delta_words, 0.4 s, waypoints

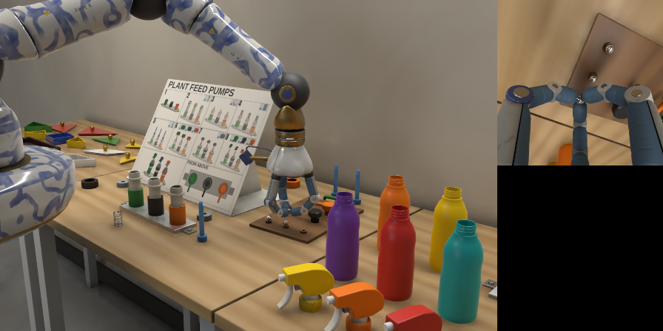R 79 390 1028, 0 100 1, 73 -1 69, 8, tips 0 -13 132, 10 6 132, -10 5 132. Base. Camera 435, 0 27 96, 100 1 0

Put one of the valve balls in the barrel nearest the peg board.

R left 151 up 55 away 28 tipaway 0 close 8t500502498i495497497m505497497 B500500500
